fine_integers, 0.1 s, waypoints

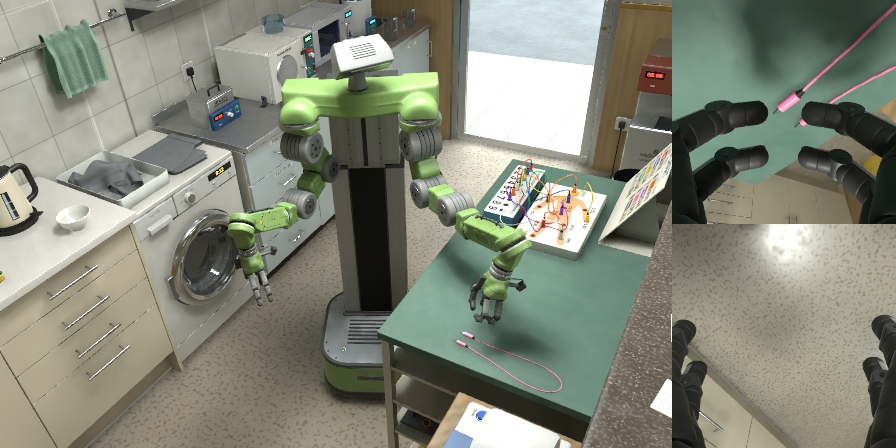R 396 -342 818, -2 3 -100, 87 48 0, 126, tips 18 -74 147, 18 74 147, -18 74 147, -18 -74 147. L 581 357 872, 10 -32 -94, 99 16 5, 22, tips 19 19 131, 18 -19 131, -18 -19 131, -18 19 131. Base. Camera 1860 190 2111, -81 -14 -57, -10 99 -9
39641,-34200,81757,-15785,-26784,-284,12610,1842,-7388,14665,1842,7371,14671,-1842,7371,14671,-1842,-7372,14671,58138,35739,87227,18472,21627,-2572,2161,1886,1884,13066,1842,-1876,13079,-1842,-1890,13053,-1842,1888,13054,0,0,0

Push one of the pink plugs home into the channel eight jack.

39607,-34163,81788,-15599,-26884,-261,12610,1842,-7381,14669,1842,7362,14675,-1842,7362,14675,-1842,-7362,14675,60317,33565,86058,19590,19352,-4860,2142,1885,1878,13066,1842,-1901,13091,-1842,-1898,13110,-1842,1938,13093,12,-27,-2
